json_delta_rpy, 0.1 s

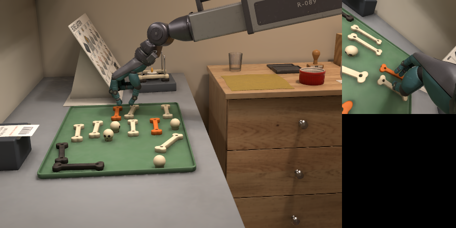R 746 108 50, 1 1 -100, 95 30 1, 20, tips 15 30 121, 24 65 123, 6 66 123, -8 31 78, -18 32 70. Base. Camera 110 1231 431, 38 -87 -31, -92 -39 -2

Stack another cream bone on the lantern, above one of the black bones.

{"arm": {"position": {"x": -2.7, "y": -1.7, "z": -2.5}}}
